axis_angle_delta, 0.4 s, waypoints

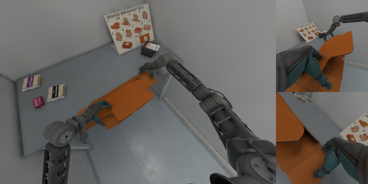R 657 -298 817, 1 1 -100, 80 60 1, 78, tips 15 1 125, 21 94 125, 4 93 125, -12 95 122. L 443 66 897, -7 -37 -93, -81 57 -17, 93, tips 15 8 124, 21 -99 126, 4 -102 125, -13 -102 122. Base. Camera 222 -28 1436, 45 -20 -87, -41 -91 0

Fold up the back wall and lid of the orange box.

right position: -0.7 0.0 -1.3; rotation: -0.12 0.95 -0.28 0.6; gripper: 8.4; thumb: 0.2 -0.4 -0.1; index: 0.0 0.0 0.0; middle: -0.1 0.3 0.1; ring: 0.0 0.0 0.0
left position: -0.3 0.1 -0.1; rotation: 0.41 0.85 -0.34 0.3; gripper: 9.6; thumb: 0.0 0.0 0.0; index: 0.0 -0.6 -0.3; middle: 0.0 0.0 0.0; ring: 0.0 0.0 0.0
base: 0.0 0.0 0.0
